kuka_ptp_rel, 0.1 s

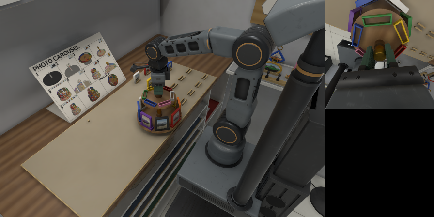R joints 2 -5 118 0 67 -36, 392 -10 197, 1 0 -100, 55 -83 0, 28. Torso joints 443. Base. Camera -9 590 770, 39 -61 -69, -85 -53 -1

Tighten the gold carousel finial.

PTP_REL {A1 0.08, A2 0.00, A3 0.01, A4 0.10, A5 -0.05, A6 12.07}
GRIP(23.6)
